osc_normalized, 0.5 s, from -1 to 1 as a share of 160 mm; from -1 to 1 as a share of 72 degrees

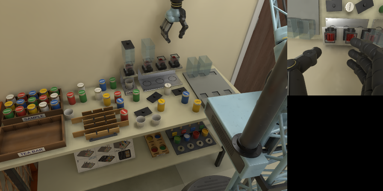R 782 177 344, 1 -3 -100, -9 100 -3, 64, tips 0 -45 176, 30 43 178, 0 42 178, -30 43 178. Base. Camera -402 600 962, 73 -15 -66, -19 -98 1

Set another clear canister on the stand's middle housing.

[0.057, -0.587, -0.552, 0.004, 0.008, -0.019, 0.16, 0.000, 0.000, 0.000, 0.000, 0.000, 0.000, 0.000, 0.000, 0.000, 0.000, 0.000, 0.000, 0.000, 0.000, 0.000]
